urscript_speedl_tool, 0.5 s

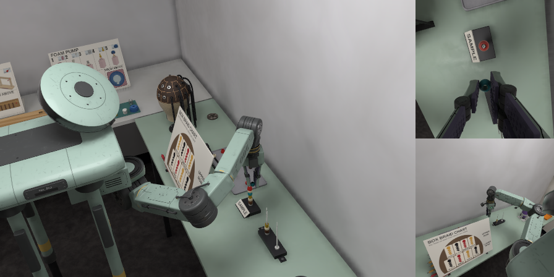R 69 1128 1325, 0 100 1, 99 0 11, 16. Base. Camera 2096, -5 57 82, 100 9 0

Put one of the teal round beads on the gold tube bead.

speedl(in_tool([-0.192, 0.045, 0.001, 0.00, 0.00, 0.00]), a=5)
rq_move(255)
set_base([0.000, 0.000, 0.000])
